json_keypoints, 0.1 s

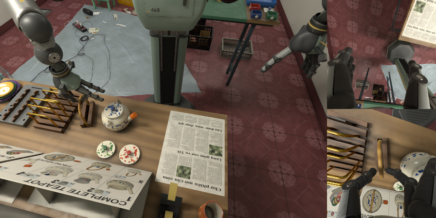R 432 -369 933, 0 -1 -100, -18 98 -1, 21, tips 0 -21 144, 23 102 130, 0 18 145, -23 100 131. L 383 425 1091, 0 0 -100, 0 -100 0, 126, tips 0 76 145, 23 -74 147, 0 -74 147, -23 -74 147. Base. Camera 867 15 1506, -57 -3 -82, -5 100 0
{"right": {"points": [432.2, -368.7, 1052.6, 436.0, -389.5, 932.7, 428.5, -349.3, 932.5], "thumb": [0.0, -21.1, 144.0], "index": [23.0, 101.9, 129.9], "middle": [0.0, 17.5, 144.9], "ring": [-23.0, 100.3, 131.3]}, "left": {"points": [383.7, 424.9, 1211.2, 383.5, 351.7, 1091.3, 383.4, 497.8, 1091.2], "thumb": [0.0, 75.7, 144.9], "index": [23.0, -74.0, 146.6], "middle": [0.0, -74.0, 146.6], "ring": [-23.0, -74.0, 146.6]}, "base": [0.0, 0.0, 0.000]}

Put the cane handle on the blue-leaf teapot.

{"right": {"points": [431.6, -368.3, 1047.9, 435.7, -389.0, 928.0, 428.1, -348.9, 927.8], "thumb": [0.0, -23.1, 145.0], "index": [23.0, 102.9, 128.9], "middle": [0.0, 20.5, 146.9], "ring": [-23.0, 102.3, 129.3]}, "left": {"points": [383.5, 425.3, 1211.1, 383.4, 352.2, 1091.2, 383.3, 498.3, 1091.0]}}
